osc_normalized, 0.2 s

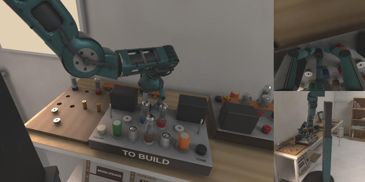R 281 -379 86, 0 0 -100, -94 -33 0, 30, tips 0 -23 153, 20 12 153, -21 12 152. Base. Camera -251 -203 497, 83 -19 -52, -21 -98 2

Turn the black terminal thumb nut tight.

[0.000, 0.003, 0.003, 0.000, 0.000, 0.000, 0.59, 0.000, 0.000, 0.000, 0.000, 0.000, 0.000, 0.000, 0.000, 0.000, 0.000, 0.000, 0.000]
